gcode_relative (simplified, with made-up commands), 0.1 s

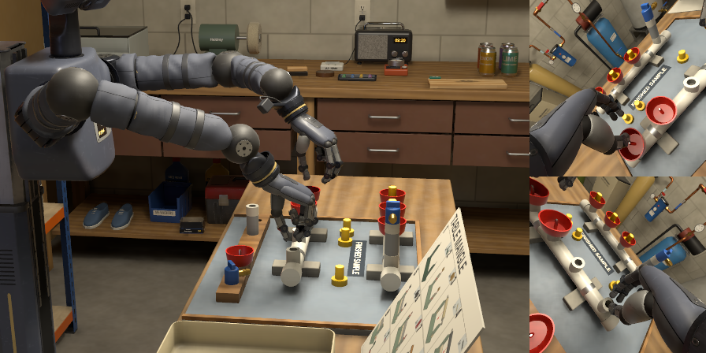R 591 -369 978, 1 0 -100, 94 34 1, 6, tips 15 36 124, 23 57 125, 6 57 125, -10 40 66, -22 39 60. L 629 -99 1014, 0 0 -100, -94 34 0, 31, tips 15 -23 125, 23 -69 125, 6 -69 125, -10 -40 66, -22 -39 59. Camera 684 -1976 1600, -9 95 -30, 100 9 -1

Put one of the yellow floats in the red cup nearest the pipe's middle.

T1 G91 G1 X0.1 Y0.0 Z0.0 A0.0 B0.0 C0.0 S6.1
T2 G91 G1 X12.8 Y-10.8 Z-8.5 A0.0 B0.0 C0.0 S20.7
T2 M100 (thumb) 0.1 8.5 2.6
T2 M100 (index) 0.6 -2.9 0.6
T2 M100 (middle) 0.0 -1.8 1.8
T2 M100 (ring) 0.0 0.2 1.2
T2 M100 (little) 0.0 0.0 1.0
